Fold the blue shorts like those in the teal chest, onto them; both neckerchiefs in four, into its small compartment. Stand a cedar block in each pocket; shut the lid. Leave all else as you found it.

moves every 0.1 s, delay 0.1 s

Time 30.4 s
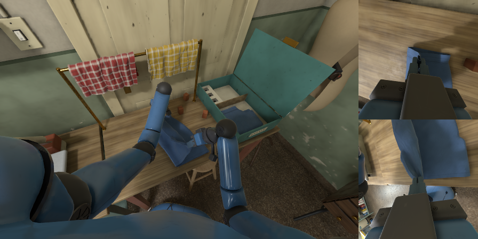C552 R512658332447583514581545538003e550652257 L463671395468594514588524542009e462635312 E512553

R518511508498499502500 L512504505501501504500
R517511507498499502500 L512505505501501504500
R516512507497499502500 L511506505501501504500
R516513508497499502500 L511507505501501505500
R515514507497499502500 L510507505501501505500
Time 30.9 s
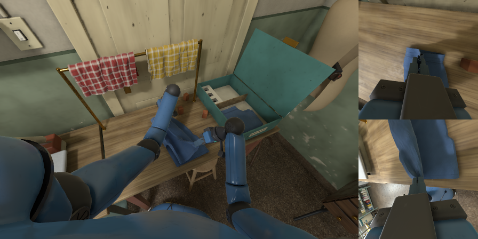C552 R521665337443582508578551538003e553652260 L469675398460590516586530541009e467632314 E512553

R514515507497499502500 L510508505501501505500
R514516507497499501500 L510509504501501505500
R513517506496499502500 L509509504500501506500
R511517505496499502500 L508510504500501507500
R510518504497498502500 L508511504501502507500
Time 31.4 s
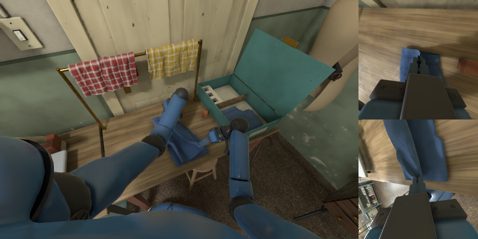C552 R528674341439579502574556536003e556651263 L474680400451585517583540539009e472628316 E512553

R509519504497498502500 L507512503501502507500
R506515503497499501500 L505510502501501505500
R504511502498499501500 L504507502500501503500
R502506501 L501503501500501502500
L500501500
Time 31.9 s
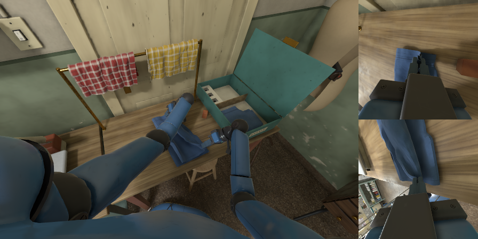C552 R531682342437578497572560535003e557650266 L477684402444581519580547538009e476624319 E512553

R500499499
hold
hold
hold
R501502500499500501500 L500501500500500501500
R501505500498499502500 L500502500500500502500
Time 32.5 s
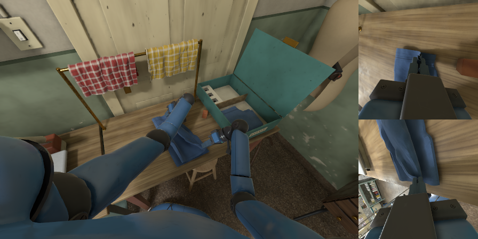C552 R532682342437577497572560535003e557650266 L477685401443580519580547538009e477624319 E512553

R502508501497499503500 L500504501501501504500
R502510501497499503500 L501505501501501505500
R503511501497499503500 L501506500501501505500
R503511501497499503500 L500506500501502504500
R502509501498499503500 L500504500500501503500
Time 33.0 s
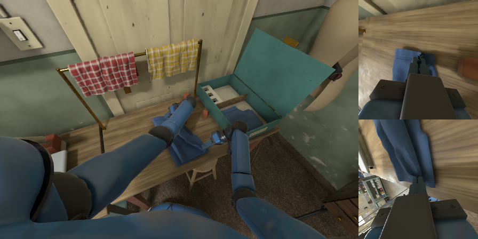C552 R533688343432573491567566533003e559648269 L477688402438575522576553537009e479620321 E512553

R501506500498499502500 L500503500500501503500
R501503500499500501500
hold
hold
hold
hold
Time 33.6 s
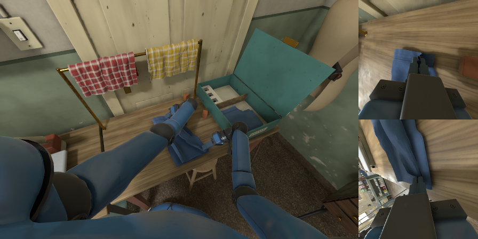C552 R533690343431571490566568532003e559648270 L477689402436573522575555536009e481618322 E512553

hold
hold
hold
R500500499500500500523 L500500500500500500520
hold
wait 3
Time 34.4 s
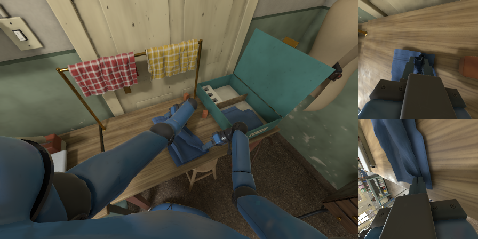C552 R533690343431571490566568532005e559648270 L477689402436573522575555536029e481617322 E512553

hold
hold
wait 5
R502499501501500499500 L502499500
R506499503502500498500 L505498500501500499500
R510498504502501497500 L509497500501500498500
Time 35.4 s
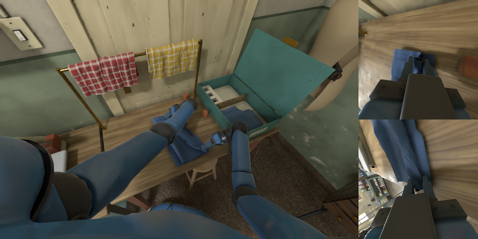C552 R534690343432572490566567533026e560648270 L478689402436573522575555536029e481617322 E512553

R512496504503502497500 L511496499501500498500
R512494504504502496500 L512493498501500498500
R511494503504501496500 L511492497501500498500
R510491502506502496500 L510489497501500496500
R509489501508504495500 L510486496501499494500
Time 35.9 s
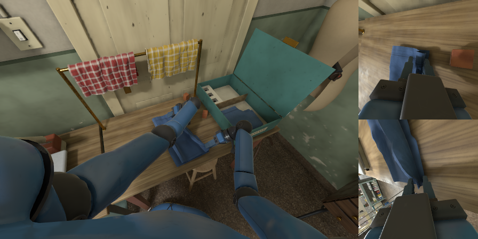C552 R540687345436577497571560535026e560648268 L484685401439576524578550537029e482621319 E512553

R509485498509504494500 L509482494502499493500
R509482496509504495500 L509479493502500493500
R508484496507503496500 L507481493502500494500
R505488497505502497500 L505486495501499496500
R502494499 L503493498
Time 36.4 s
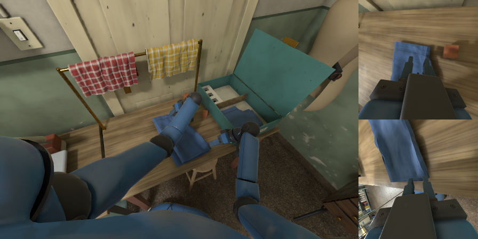C552 R545679344444582514579548538026e559651261 L488676398449582526583539540029e479628313 E512553

L501498500500500500500
R500500500500500500500
hold
hold
R500496500e500496500 L499496500e500496500
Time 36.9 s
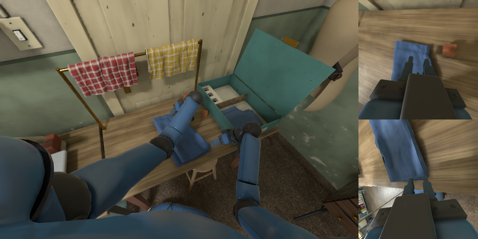C552 R545678344445582515580547538026e559651260 L489675398449582526583539540029e479628313 E512553

R500490500e500490500 L500490500e500491500
R500484500e500484500 L500484500e500484500
R500479500e500480500 L500479500e500480500
R500474500e500478501 L500474500e500479500
R500474499e500479501 L500474499e500480500
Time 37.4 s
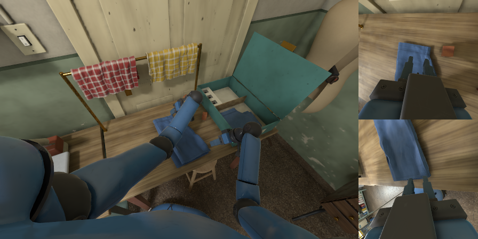C552 R545677344445582515580547539026e559650261 L489674398449582526583539540029e479627313 E512553

R500478500e500480500 L500478499e500480500
R500480500e500480500 L500480500e500480500
R500480500e500480500 L500480500e500480500
R499480500e500480500 L499480500e500480500
R499480500e500480500 L499480500e500480500
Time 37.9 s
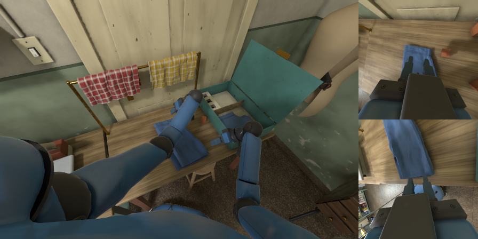C552 R545676344445582515580547539026e559650261 L489673398449582526583539540029e479627313 E512553

R500481500e500480500 L500481500e500480500
R500480500e500480500 L500480500e500480500
R500480500e500480500 L500480499e500481499
R500481499e500480499 L500481499e500480499
R500482499e500480499 L500482500e500480500
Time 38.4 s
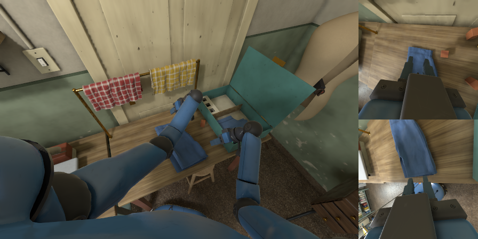C552 R545676344445582515580547539026e559650261 L489673398449582526583539540029e479627313 E512553

R500484500e500480499 L500484500e500480500
R500490500e500485499 L500490500e500485500
L500496500
L500499500
R500499500
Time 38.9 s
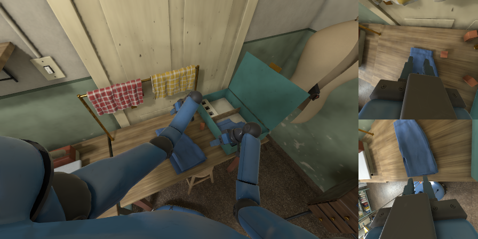C552 R545678344445582515580547538026e559651261 L489675398449582526583539540029e479628313 E512553

hold
hold
B500499502
B501494509
B502485521
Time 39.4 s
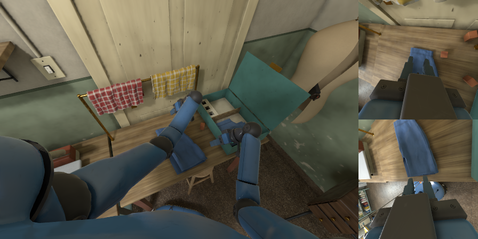C552 R545678344445582515580546539026e560651261 L489675398449582526583539540029e480628313 E512553

B504476535
B505468547
B507461556
B508456564
B510453570
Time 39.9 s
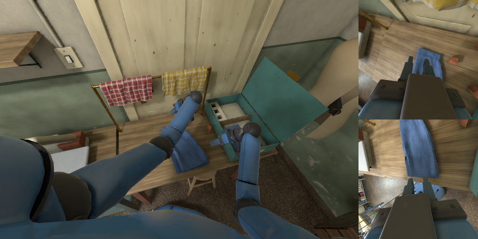C552 R545678344445582515580546539026e559651261 L489675398449582526583539540029e479628313 E512553

B510451573
B510451573
B509453571
B509456566
B508461559
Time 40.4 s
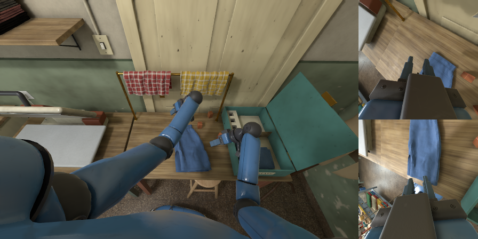C552 R545678344445582515580547539026e559651261 L489675398449582526583539540029e479628313 E512553

B506467549
B504475538
B502483525
B501492512
hold
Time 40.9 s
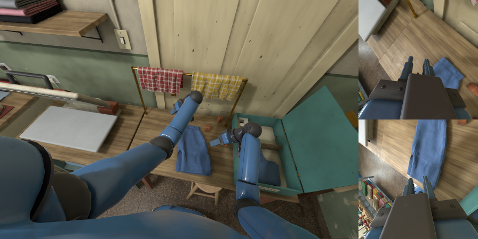C552 R545678344445582515580547538026e558651260 L489675398449582526583539540029e478628313 E512553

hold
hold
hold
hold
hold
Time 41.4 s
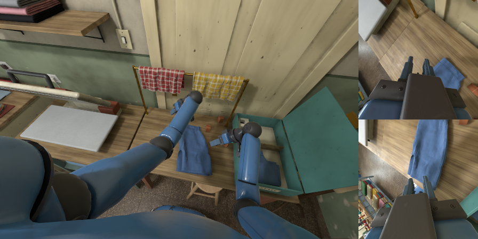C552 R545678344445582515580546539026e559651260 L489675398449582526583539540029e479628313 E512553

E488500
E465500
E441500
E433500
E448500
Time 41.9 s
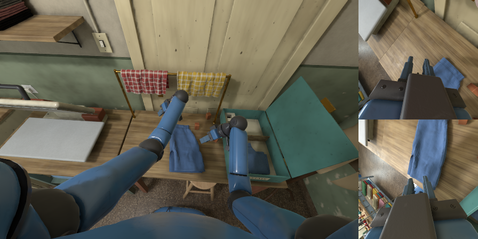C552 R522678351443582504571547553026e553651272 L457675393445582515574539555029e464628308 E500553

hold
hold
hold
hold
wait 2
R500501500501498499500 L500500498499503499500
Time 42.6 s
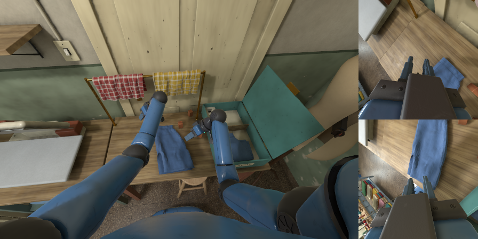C552 R510678353443582498565547560026e548651278 L441675388444582510568539563029e456628304 E494553

R500502501502496498504 L501500497497507498503
R500503502502495496500 L502501495495511497500
R499504502503493495507 L502501494494513496506
R499505502504492495500 L502502493494514495500
R499506503504492495503 L503503494494514495503
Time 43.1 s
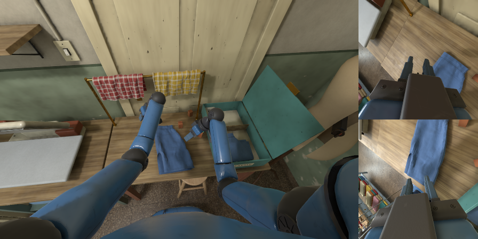C552 R510680354448586496561540568033e547651280 L441675386451586513580539546035e454633300 E494553

R499506503504492495500 L503505493494514496500
R500506503503492495500 L504505493494515496503
R500507502503492495500 L505505493494515496500
R499507502504492495505 L505505494494514495500
R499508502504493495500 L505507493493514495500
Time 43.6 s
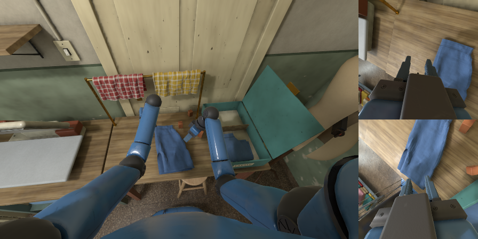C552 R510684356458590495553529580040e545650282 L444678382462591515592535517040e452636295 E494553

R499508503504493495503 L505507493493515496505
R499508503504492495500 L505507493494515496500
R499508502503492495503 L506508492494514495500
R499508502503492495500 L506509492494514495500
R499508503504492495500 L506508493494514495505
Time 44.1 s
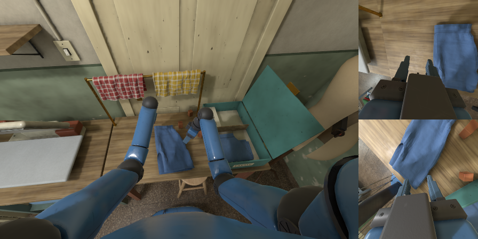C552 R509688357467594495542519589047e543649283 L447682378474596512595527487045e450639293 E494553

R499509503504492496500 L507508492494514496500
R499509502504492496505 L507509492494515496500
R499510502503492495500 L507509492495515496500
R498510502502492496503 L507509492496515496505
R498510503502493496500 L507511492497516497500
